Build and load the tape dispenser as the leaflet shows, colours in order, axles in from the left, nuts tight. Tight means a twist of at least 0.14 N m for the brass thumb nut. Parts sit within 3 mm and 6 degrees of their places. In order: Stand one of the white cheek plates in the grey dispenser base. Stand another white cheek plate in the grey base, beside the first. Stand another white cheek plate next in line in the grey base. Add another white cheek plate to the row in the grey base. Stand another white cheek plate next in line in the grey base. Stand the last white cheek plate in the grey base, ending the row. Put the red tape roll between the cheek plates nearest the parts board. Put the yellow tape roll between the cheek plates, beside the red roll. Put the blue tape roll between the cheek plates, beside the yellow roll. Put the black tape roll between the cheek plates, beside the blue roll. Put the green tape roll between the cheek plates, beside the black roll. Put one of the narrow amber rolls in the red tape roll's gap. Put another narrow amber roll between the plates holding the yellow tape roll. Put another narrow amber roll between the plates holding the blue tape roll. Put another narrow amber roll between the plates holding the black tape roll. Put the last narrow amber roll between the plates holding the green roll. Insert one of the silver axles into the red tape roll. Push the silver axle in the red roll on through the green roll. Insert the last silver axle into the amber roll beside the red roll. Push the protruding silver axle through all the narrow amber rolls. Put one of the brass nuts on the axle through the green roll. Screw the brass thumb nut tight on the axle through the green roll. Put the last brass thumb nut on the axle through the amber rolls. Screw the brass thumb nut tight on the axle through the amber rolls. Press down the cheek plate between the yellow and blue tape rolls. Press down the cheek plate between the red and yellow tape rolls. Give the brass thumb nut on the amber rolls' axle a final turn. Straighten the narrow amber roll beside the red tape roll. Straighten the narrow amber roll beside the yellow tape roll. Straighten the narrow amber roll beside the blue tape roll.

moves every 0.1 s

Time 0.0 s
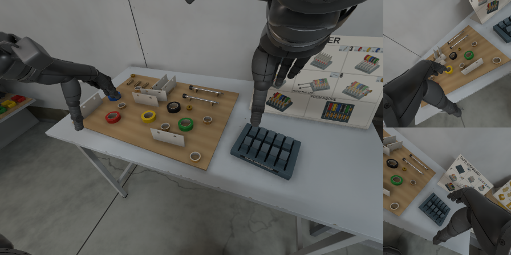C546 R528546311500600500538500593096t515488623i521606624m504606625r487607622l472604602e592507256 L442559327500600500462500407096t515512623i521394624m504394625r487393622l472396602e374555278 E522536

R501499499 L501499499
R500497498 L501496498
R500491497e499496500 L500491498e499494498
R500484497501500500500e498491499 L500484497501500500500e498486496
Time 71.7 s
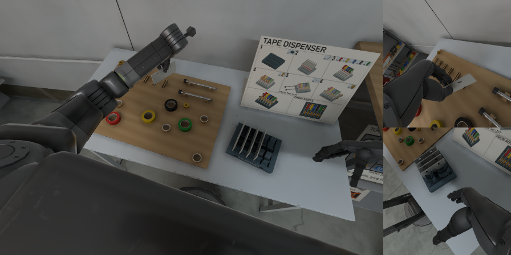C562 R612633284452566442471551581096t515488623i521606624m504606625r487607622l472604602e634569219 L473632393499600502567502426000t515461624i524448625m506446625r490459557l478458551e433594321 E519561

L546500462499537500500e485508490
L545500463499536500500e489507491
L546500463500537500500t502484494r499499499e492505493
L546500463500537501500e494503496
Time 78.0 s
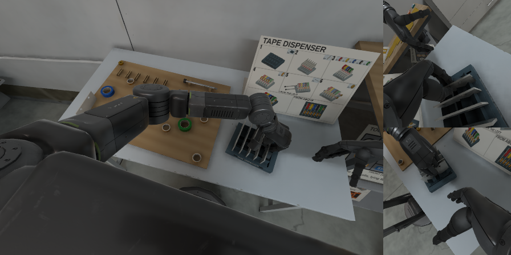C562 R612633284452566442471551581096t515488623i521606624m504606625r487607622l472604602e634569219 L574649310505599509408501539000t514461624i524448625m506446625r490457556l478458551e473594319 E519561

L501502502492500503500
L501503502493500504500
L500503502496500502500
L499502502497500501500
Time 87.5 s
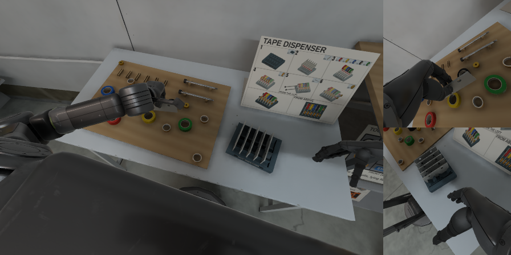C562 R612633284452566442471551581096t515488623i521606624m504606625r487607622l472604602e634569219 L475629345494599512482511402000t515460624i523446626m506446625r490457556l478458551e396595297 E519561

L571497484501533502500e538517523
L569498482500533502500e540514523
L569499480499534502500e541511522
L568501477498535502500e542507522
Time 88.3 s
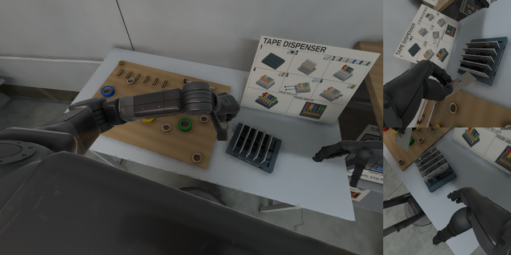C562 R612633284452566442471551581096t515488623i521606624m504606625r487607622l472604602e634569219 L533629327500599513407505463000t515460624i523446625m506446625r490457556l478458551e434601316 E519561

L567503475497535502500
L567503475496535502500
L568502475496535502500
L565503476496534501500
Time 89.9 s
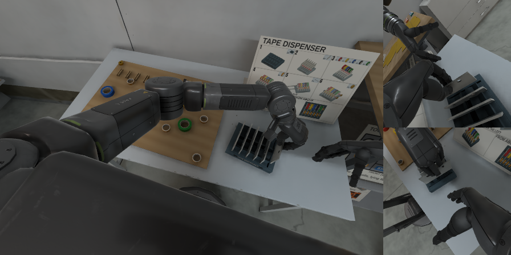C562 R612633284452566442471551581096t515488623i521606624m504606625r487607622l472604602e633569219 L581640308502600505412500547000t515460624i523446625m506446626r490457556l478458551e483587319 E519561

hold
hold
L498498499
hold
hold
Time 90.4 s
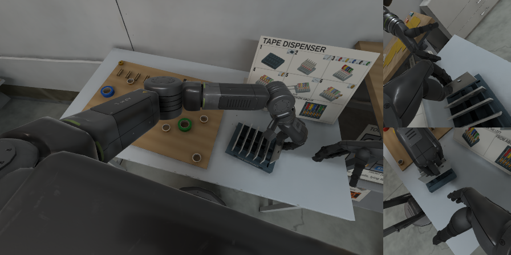C562 R612633284452566442471551581096t515488623i521606624m504606625r487607622l472604602e633569219 L581640308502600505412500547000t515460624i523446625m506446626r490457556l478458551e482587319 E519561

L498501499501499495500e493501503
L497503498502499491500
L496505498502499493500
L497505499
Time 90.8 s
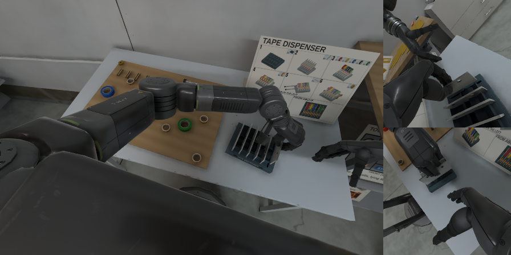C562 R612633284452566442471551581096t515488623i521606624m504606625r487607622l472604602e633569219 L581641308510599507411506546000t515460624i523446625m506446626r490457556l478458551e478589320 E519561

L498504500500500499500
L498504500
L500503499
L501503498
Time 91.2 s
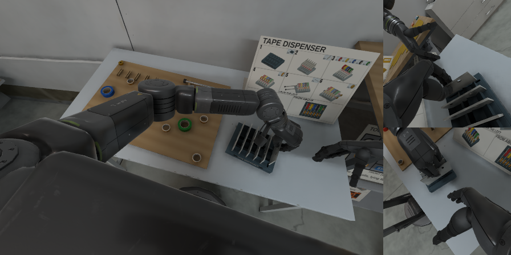C562 R612633284452566442471551581096t515488623i521606624m504606625r487607622l472604602e633569219 L580644308511599507411507546000t515460624i523446625m506446626r490457556l478458551e477590320 E519561

L500503499
L498504500
L498504500
L498504499501500499500
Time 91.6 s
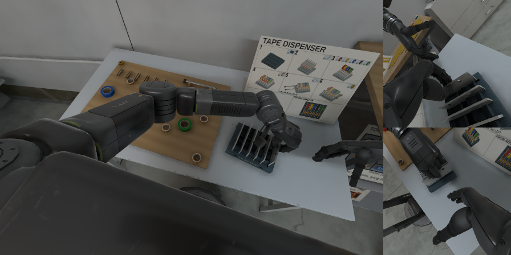C562 R612633284452566442471551581096t515488623i521606624m504606625r487607622l472604602e633569219 L581646308511599506411507546000t515460624i523446625m506446626r490457556l478458551e478591319 E519561

L499502499
Lm500509496
L499499499
hold
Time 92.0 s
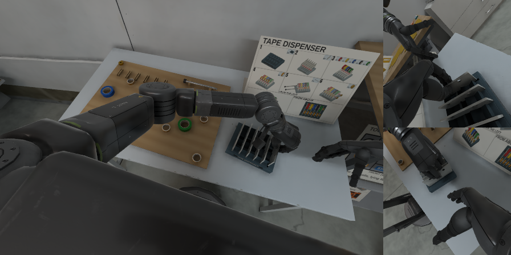C562 R612633284452566442471551581096t515488623i521606624m504606625r487607622l472604602e633569219 L581646308512599507411507546000t515460624i523446625m507446626r490457556l478458551e477591319 E519561

hold
hold
L498499499503500501500
L498500499505500501500
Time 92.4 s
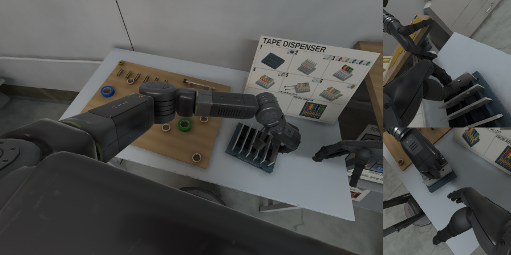C562 R612633284452566442471551581096t515488623i521606624m504606625r487607622l472604602e633569219 L580647308511599510411505546000t515460624i523446625m507446626r490457556l478458551e478591319 E519561

L499500498504500500500
L498501499502500498500
L497501500499500496500
L496501502498500495500
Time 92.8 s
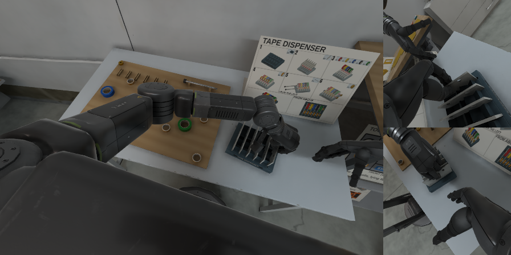C562 R612633284452566442471551581096t515488623i521606624m504606625r487607622l472604602e633569219 L580648308514598511412508546000t515460624i523446625m507446626r490457556l478458551e476592319 E519561

L496500502497500494500
L496500501497500494500
L496501501497500495500
L496501501498500495500
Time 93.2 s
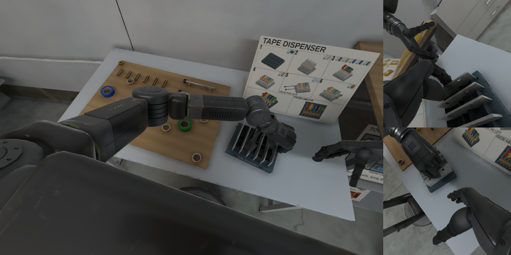C562 R612633284452566442471551581096t515488623i521606624m504606625r487607622l472604602e633569219 L579648308522597507413516546000t515460624i523446625m507446626r490457556l478458551e472595319 E519561

L497501501498500496500t502485495i499508497m498509495
L497501500
L499501497502500504500e507494502
L501501494505500509500
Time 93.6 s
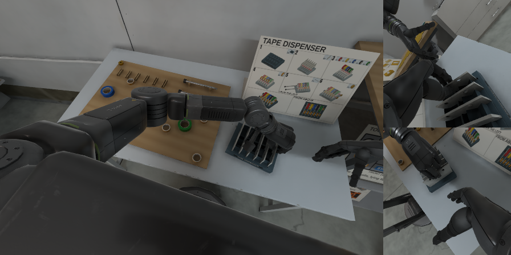C562 R612633284452566442471551581096t515488623i521606624m504606625r487607622l472604602e634569219 L579648308521598508412515546000t515460624i525446626m505446626r490457556l478458551e471595319 E519561

L501501493505500509500
L501500495503500506500
L500500499498500505500
L501501502494500505500
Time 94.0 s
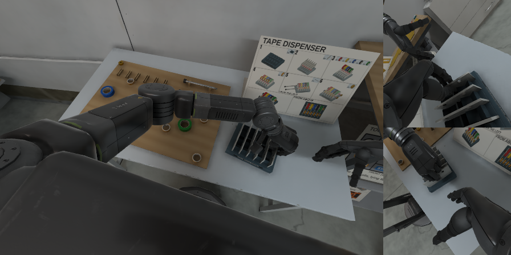C562 R612633284452566442471551581096t515488623i521606624m504606625r487607622l472604602e633569219 L580649307511599508411506546000t515460624i525446626m505446625r490457556l478458551e476592319 E519561

L501502502493500504500m500508496
L501503501495500502500
L500502501497500501500
L499502501498500501500
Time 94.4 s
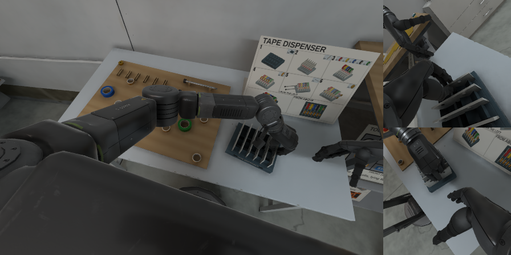C562 R612633284452566442471551581096t515488623i521606624m504606625r487607622l472604602e633569219 L580651307508600502411506546000t515460624i525446626m506446625r490457556l478458551e479592317 E519561

hold
hold
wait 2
Ri501500500r500492501l500498501
Ri502500500m501500500r500462496l502480507
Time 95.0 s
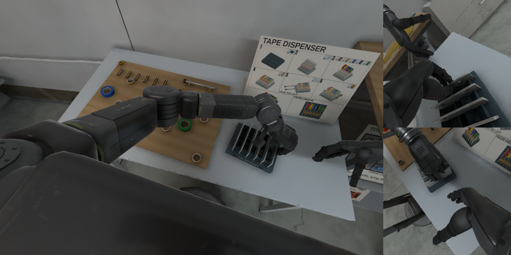C562 R612633284452566442471551581096t515488623i521606624m504606625r488605622l472604603e633569219 L580651307507600501411506546000t515460624i525446625m506446625r490457556l478458551e480592317 E519561

Ri502500500m502500500r502437471l505449498
Rr502447450l507438471 L499499500
Rr502474452l505459452
Rr501496473l502486464
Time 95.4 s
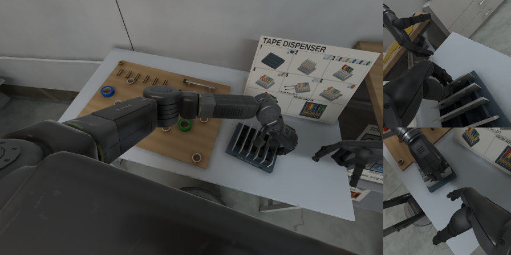C562 R612633284452566442471551581096t515488623i523606624m506606625r490540576l479538578e633569219 L580651308507600501411506546000t515460624i525446625m506446625r490457556l478458551e480592317 E519561

Rl500500483
Rl500501495
Rt500505501i501491501m500494500r500500499 L499500499t502492497i498504498m500504498
Rt500511501i501486501m500489500l501501498 L499502499t499500500i500501500m500501500
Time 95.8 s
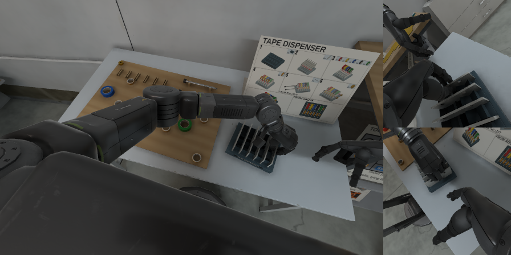C562 R612633284452566442471551581096t515489623i523603625m506605625r490540567l478539561e633569219 L580651308507600501411506546000t515460624i524446625m506446625r490457556l478458551e480593317 E519561

Rt500512501m500488500 L499503499t500501500i500499500m500499500
Rt500506500m500495500 Lt500501500i500498500m500498500
Rt500505500m500495500 Lt500501500i500497500m500497500
Rt500507501i499496500r500500499 Lt500502500i500497500m500497500
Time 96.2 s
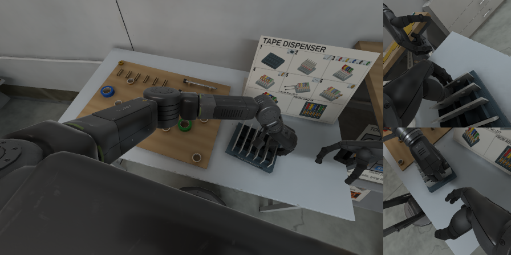C562 R612633284452566442471551581078t515500624i524592625m506594625r490540566l479539560e633569219 L580652307507600501411506546004t514463625i524444626m506444626r490457556l478458551e480593316 E519561

Rt500502500i499500500m500498500 L499496500t501508500i500492500m500492500r500502504l500502503
Rm500499500 L499492500t501508500i500492500r500501503l500501503
Ri500502500 L499487500i499494500r500502507l501502506
L499483500r500500504l501501503
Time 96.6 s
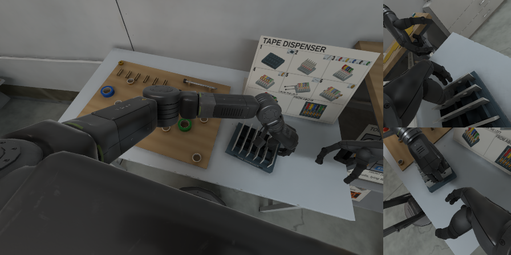C562 R612633284452566442471551581074t515503624i523591625m506592625r490540566l479539559e633569219 L580650308507600501411506546019t515470625i524436626m506436626r490458560l478460554e480592317 E519561

L495477500500499500500r500500504
L489471501500497500500r500500502l500500502e489487514
R495497505501502501500 L475472503499493500500r500500502e474487518
R489494514504505503500 L457480506499487501500r500500502e455494518
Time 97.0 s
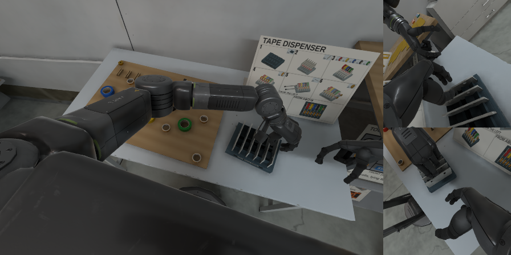C562 R611633285451565443472550582074t515502624i523591625m506592625r490540566l479539559e633569219 L576640308507600502409506541020t515471625i524435626m506436626r490459564l478460558e473588323 E519561

R479491528508510506500 L442488508499482501500l500500502e440500515
R469487543512515509500 L435492508499481501500r500501501
R462484554515519511500 L434492508498480501500l501500501
R460483557517521512500 L434492509498480501500
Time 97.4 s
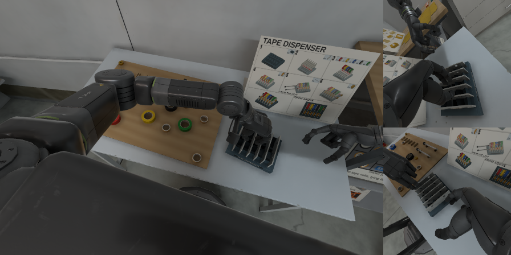C562 R600628302434566464484534593074t515502624i523591625m506591625r490540566l479539559e633572221 L551635312506600502401506515020t515471625i524435626m506436626r490459566l478460559e447588327 E519561

R460483557517521513500 L435493509499480501500
R460484557517521513500 L435493509499480502500
R463487550515519512500 L443494508499483502500
R473490537511515508500 L457495506499488501500
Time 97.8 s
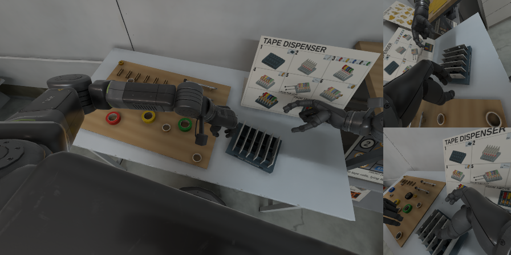C562 R584622327418557500507511599074t515502624i523591625m506591625r490540566l479539559e630580226 L525633316504600502401505488020t515471625i524435626m506436626r490460566l479460559e421587322 E519561

R484494522506509505500 L475497503499493501500
R493496509503504502500 L490499501
R498499502 L498500500500499501500
hold
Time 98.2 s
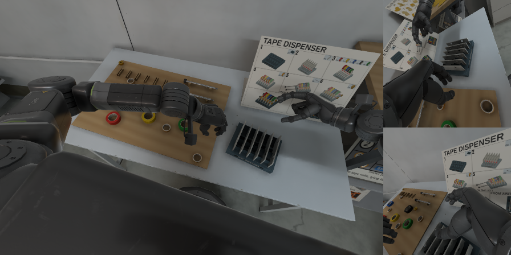C562 R580620333416553510515506599074t515502624i523591625m506591625r490540566l479539559e629583228 L519632317503600502402504481020t515471625i524435626m506436626r490460566l479460559e415586319 E519561

hold
hold
hold
R498498499 L499500500
hold
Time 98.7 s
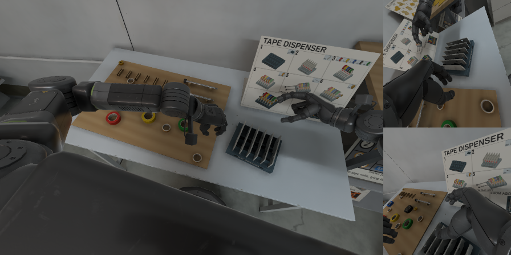C562 R579620333416553510515506599074t515502624i523591625m506591625r490540566l479539559e628583228 L519632317503600502402503481020t515471625i524435626m506436626r490460566l479460559e415586319 E519561

hold
hold
B499503499
B497510495
B495520489
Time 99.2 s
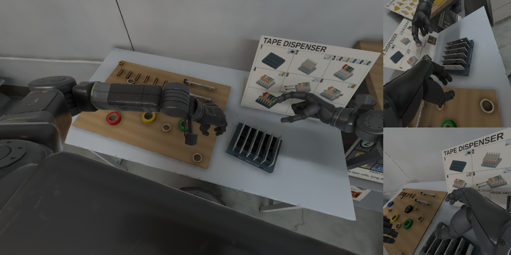C562 R579620333415553510515506599074t515502624i523591625m506591625r490540566l479539559e627583228 L518632317503600502402503481020t515471625i524435626m506436626r490460566l479460559e414586319 E519561

B492532483
B489542478
B487550474
B486557470
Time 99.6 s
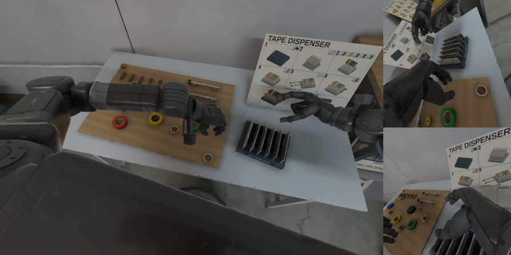C562 R578620333416553510515506599074t515502624i523591625m506591625r490540566l479539559e628582228 L518632317503600502402503481020t515471625i524435626m506436626r490460566l479460559e413586319 E519561

B485562467
B484565466
B484567465
B484566466
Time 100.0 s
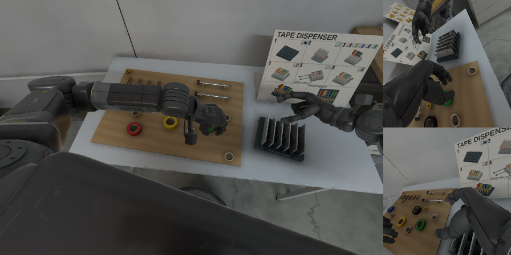C562 R579620333416553510515506599074t515502624i523591625m506591625r490540566l479539559e628583228 L518632317503600502402503481020t515471625i524435626m506436626r490460566l479460559e415586320 E519561

B485562467
B486558469
B487552473
B489543478
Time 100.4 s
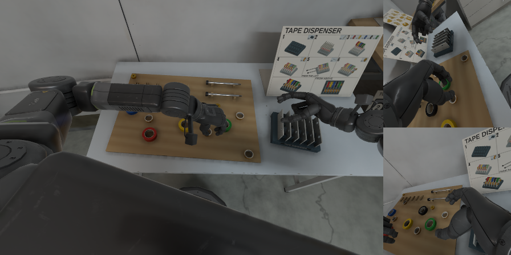C562 R580620333416553510515506599074t515502624i523591625m506591625r490540566l479539559e630583228 L519632317503600502402504481020t515471625i524435626m506436626r490460566l479460559e416586320 E519561

B491533482
B494523487
B497512494
hold
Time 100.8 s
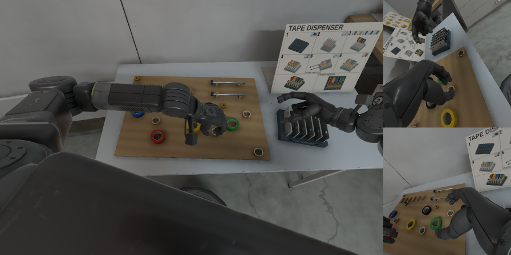C562 R580620333416553510515506599074t515502624i523591625m506591625r490540566l479539559e630583228 L520632317504600502402504481020t515471625i524435626m506436626r490460566l479460559e417586320 E519561

hold
hold
hold
hold
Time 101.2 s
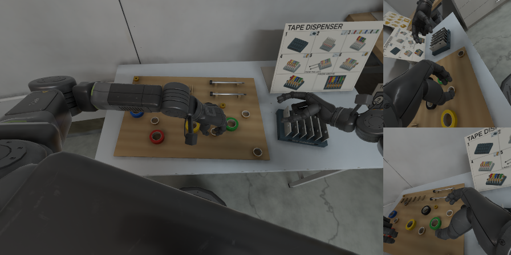C562 R579620333416553510515506599074t515502624i523591625m506591625r490540566l479539559e628583228 L519632317503600502402503481020t515471625i524435626m506436626r490460566l479460559e414586319 E519561

hold
hold
hold
hold
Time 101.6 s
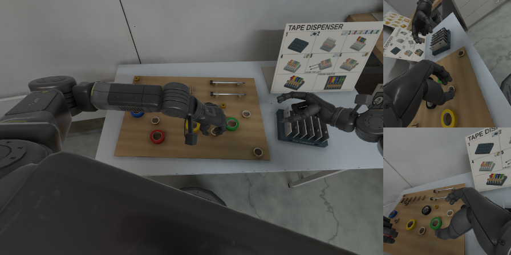C562 R579620333416553510515506599074t515502624i523591625m506591625r490540566l479539559e629583228 L519632317503600502402503481020t515471625i524435626m506436626r490460566l479460559e415586319 E519561

E489498
E464495
E432490
E406487
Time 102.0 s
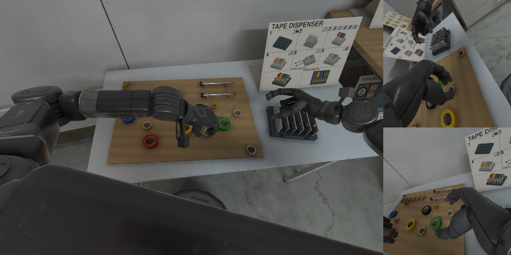C561 R567620341415553500503506600074t515502624i523591625m506591625r490540566l479539559e628583242 L509633318503600502405503470020t515471625i524435626m506436626r490460566l479460559e406586309 E512560

E396485
E408487
E439491
hold
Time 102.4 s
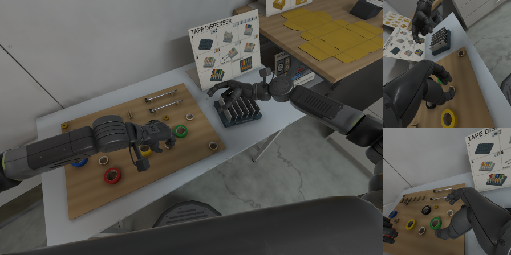C558 R521621357422553467465506593074t515502624i523591625m506591625r490540566l479539559e615584290 L475634314502600503424503436020t515471625i524435626m506436626r490460566l479460559e384587265 E489557

hold
hold
hold
hold
hold
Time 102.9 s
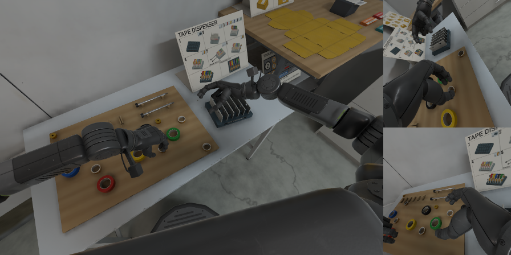C557 R516622358423553464461506592074t515502624i523591625m506591625r490540566l479539559e612584294 L472634313502600503426503432020t515471625i524435626m506436626r490460566l479460559e382587260 E487556

L489502495500505500500t500501500i500499500m500498500
L476504490500511500500t500507500i500493500m500493500
L460507485499519501500t500513500i500488500m500488500
L451509481499524501500t500516500i500484500m500484500e472464471
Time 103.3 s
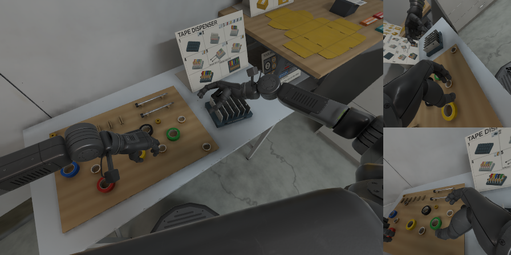C557 R516622358423553464461506592074t515502624i523591625m506591625r490540566l479539559e612584294 L461636308501600502415502448038t515480625i524426626m506426626r490460566l479460559e376581254 E487556

L446510480499525501500t500518500i500483500m500483500
L445510480499526500500t500518500i500483500m500482500
L445510479499527500500t500514500i500487500m500487500
L441511477499529501500
